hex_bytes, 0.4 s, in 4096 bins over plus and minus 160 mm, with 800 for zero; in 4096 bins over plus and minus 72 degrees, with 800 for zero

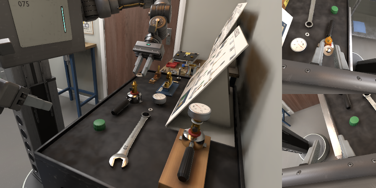R -246 234 389, 36 67 65, 87 0 -49, 46. L 5 234 635, -34 66 -67, -89 1 45, 24. Camera 337, 2 46 89, 100 -4 0

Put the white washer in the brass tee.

8008008008008008009478F17FB91C800800800D16
